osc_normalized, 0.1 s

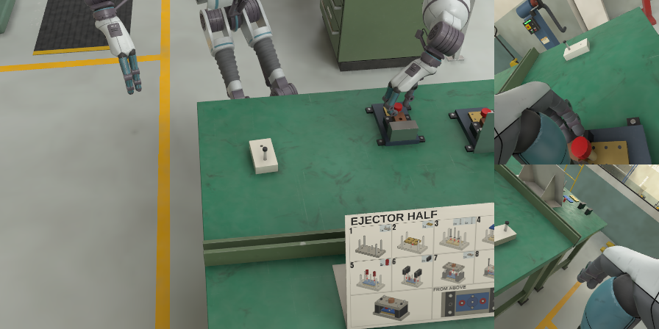R 540 -605 264, 0 0 -100, 100 0 0, 119, tips 21 -14 152, 30 130 154, 6 130 155. L 828 183 86, -1 2 -100, -16 99 2, 38, tips 22 -29 154, 33 -87 155, 8 -87 154. Base. Camera 1982 -800 1326, -65 25 -72, 39 92 -2

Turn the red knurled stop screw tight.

[0.000, 0.000, 0.000, 0.000, 0.000, 0.000, -1.00, 0.000, 0.000, 0.000, 0.000, 0.000, 0.000, 0.000, 0.000, 0.000, -0.002, 0.003, -0.001, -0.004, 0.004, 0.131, 0.42, 0.000, 0.000, -0.006, 0.000, -0.012, -0.006, 0.000, -0.006, -0.006, 0.000, 0.000, 0.000]
